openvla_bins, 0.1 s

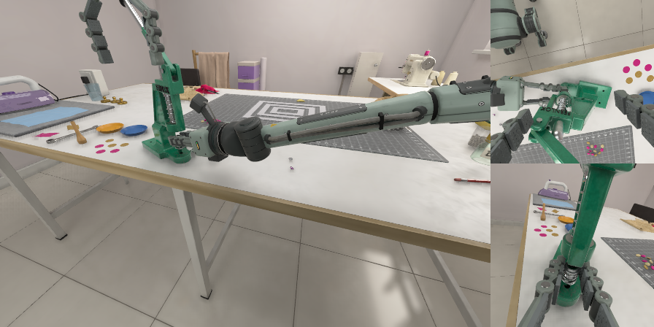R -170 -66 483, -75 -10 65, 63 -41 66, 23. L -227 -198 369, 0 85 53, -95 -17 26, 116. Camera 270, 0 -85 -53

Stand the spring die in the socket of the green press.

128 129 128 128 128 128 0 128 128 128 128 128 128 255
